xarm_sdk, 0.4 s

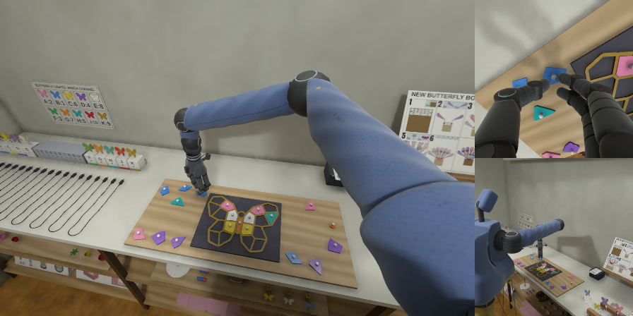R 864 -62 60, 1 0 -100, -89 -45 0, 13, tips 0 -19 177, 15 17 178, -15 16 178. Head -17 38. Camera 141 -29 796, 75 -23 -62, -29 -96 0
arm.set_servo_cartesian([864.5, -62.0, 60.1, -179.8, -0.3, -63.1])
arm.set_gripper_position(71)
arm.move_thumb(0.0, -18.6, 176.6)
arm.move_index(15.2, 16.8, 178.2)
arm.move_middle(-15.2, 16.5, 178.2)
head.move(-17.1, 38.3)

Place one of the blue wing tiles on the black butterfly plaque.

arm.set_servo_cartesian([864.2, -62.2, 40.0, -179.6, -0.3, -63.1])
arm.set_gripper_position(72)
arm.move_thumb(0.0, -19.3, 176.9)
arm.move_index(15.2, 17.2, 178.2)
arm.move_middle(-15.2, 16.4, 178.3)
